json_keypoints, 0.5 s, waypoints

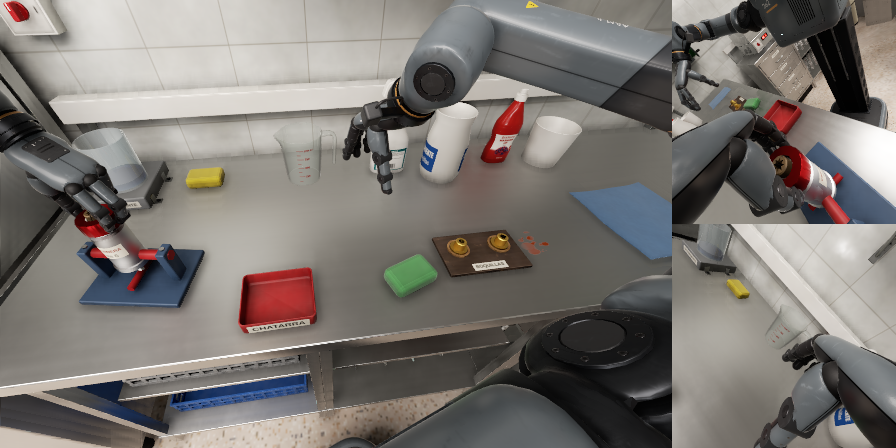R 481 -253 226, 0 0 -100, 100 5 0, 96, tips 17 -13 122, 29 106 123, 6 107 125, -18 107 121. L 591 203 183, -1 1 -100, 62 78 0, 50, tips 16 -13 124, 26 -79 124, 6 -79 124, -13 -40 58. Base. Head -24 46. Camera 124 -32 512, 64 -28 -72, -40 -92 0
{"right": {"points": [481.6, -252.2, 345.8, 423.3, -255.3, 226.0, 539.1, -249.9, 225.6], "thumb": [16.8, -12.7, 121.9], "index": [29.1, 106.0, 123.5], "middle": [5.6, 107.0, 124.6], "ring": [-18.0, 106.8, 121.1]}, "left": {"points": [592.3, 201.8, 303.4, 613.2, 230.6, 183.6, 569.7, 175.8, 183.2], "thumb": [16.2, -12.7, 123.6], "index": [26.5, -79.2, 124.5], "middle": [5.6, -79.3, 124.3], "ring": [-13.3, -40.3, 58.1]}, "base": [0.0, 0.0, 0.000], "head": [-0.415, 0.802]}

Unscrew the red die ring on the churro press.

{"right": {"points": [481.8, -252.4, 345.6, 423.5, -255.2, 225.8, 539.4, -250.2, 225.5]}, "left": {"points": [593.5, 201.7, 302.2, 590.5, 230.4, 182.5, 592.6, 175.2, 182.0], "thumb": [19.8, -48.3, 114.5], "index": [24.5, -59.4, 120.6], "middle": [5.6, -60.4, 119.3], "ring": [-13.3, -41.4, 57.5]}, "head": [-0.412, 0.801]}
